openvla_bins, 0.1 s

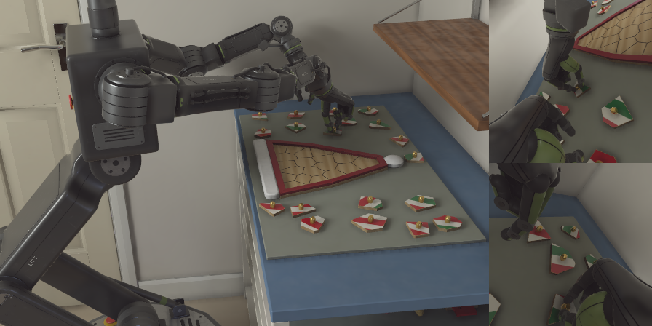R 258 -104 1827, 4 90 44, 83 -28 49, 1, tips 15 33 124, 16 56 125, 6 44 72, -10 40 64, -21 39 58. L 183 -194 1921, 4 90 43, -71 -28 64, 11, tips 15 -28 125, 15 -65 126, 6 -43 74, -10 -40 66, -22 -39 60. Base. Camera 757, -4 -90 -44

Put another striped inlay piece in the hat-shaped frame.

128 119 123 128 128 128 0 128 128 128 128 128 128 128 128 127 128 128 127 128 128 127 127 130 125 128 133 131 31 128 128 128 128 128 128 128 128 128 128 128 128 128 128 128 128 128 128
